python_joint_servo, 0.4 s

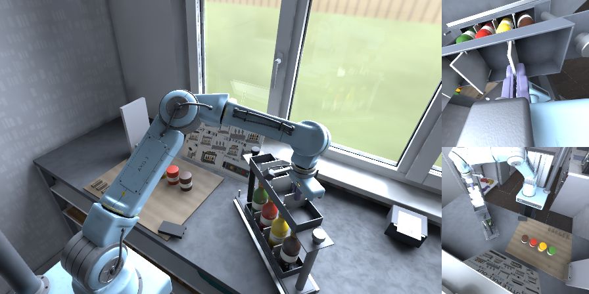R joints 0 47 -70 85 17 94 -63, 487 -341 337, 0 0 -100, -63 -78 0, 2. Torso joints 588. Base. Camera -81 -438 886, 69 43 -58, 54 -84 1
arm.servo_j([0.008, 0.828, -1.226, 1.484, 0.290, 1.646, -1.094])
arm.gripper.move(0.002)
torso.move(0.588)
base.move(0.000, 0.000, 0.000)

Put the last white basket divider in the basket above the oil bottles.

arm.servo_j([0.005, 0.830, -1.226, 1.494, 0.298, 1.634, -1.094])
arm.gripper.move(0.018)
